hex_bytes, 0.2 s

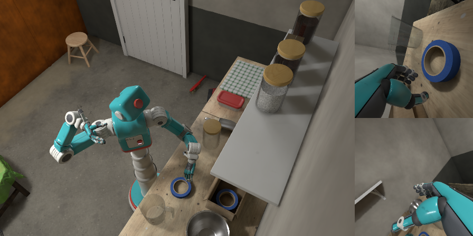R -345 944 645, 100 1 -1, -1 9 -100, 63, tips 10 -8 81, 14 69 82, 3 70 83, -8 70 80, -19 69 68. L 5 1361 632, 21 94 -26, 57 10 82, 30, tips 10 -11 82, 14 -50 82, 3 -51 82, -8 -51 80, -18 -52 72. Camera 1443, -4 80 60, 100 5 0

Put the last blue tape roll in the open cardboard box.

8008008008008008000008008008008008008008008008008008008008008008009277C28568A07C1936845800800800800800800800800800800800800800800800
